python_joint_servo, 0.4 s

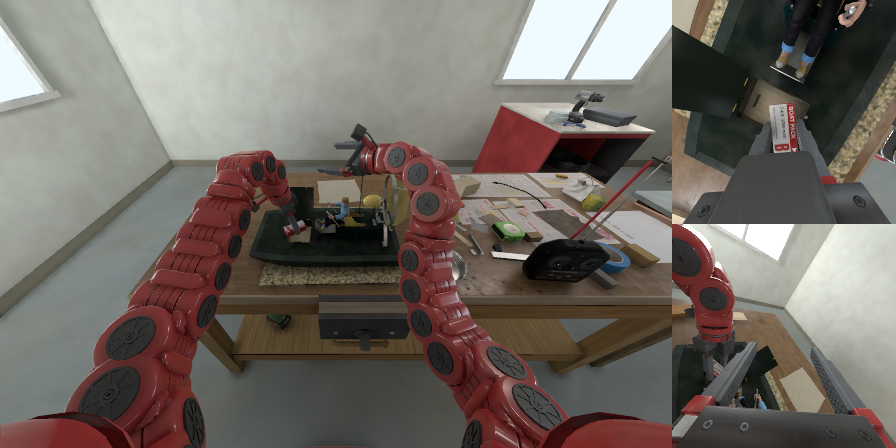R joints 33 23 -28 20 17 -30 129, 762 17 335, 66 70 -28, 74 -53 42, 79. L joints 31 33 -19 4 14 -34 -47, 740 142 91, 14 -16 -98, -85 -53 -3, 33. Torso joints 614. Camera 169 0 609, 75 0 -66, 0 -100 0
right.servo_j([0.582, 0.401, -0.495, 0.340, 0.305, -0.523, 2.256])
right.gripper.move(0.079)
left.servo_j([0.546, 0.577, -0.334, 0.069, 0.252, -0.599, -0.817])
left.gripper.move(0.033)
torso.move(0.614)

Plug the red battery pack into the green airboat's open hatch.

right.servo_j([0.572, 0.391, -0.497, 0.346, 0.289, -0.527, 2.238])
left.servo_j([0.592, 0.572, -0.396, 0.071, 0.150, -0.567, -0.289])
left.gripper.move(0.000)
torso.move(0.621)
